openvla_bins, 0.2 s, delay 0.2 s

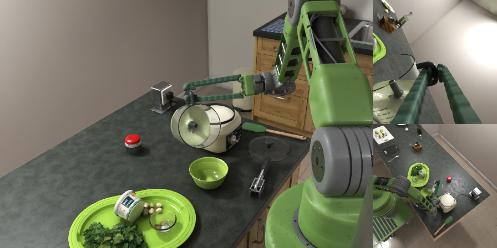R 11 -107 1233, -99 12 1, -12 -99 -4, 13. Camera 1733, -5 -85 -53

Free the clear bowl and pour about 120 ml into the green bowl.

128 128 128 128 128 127 0
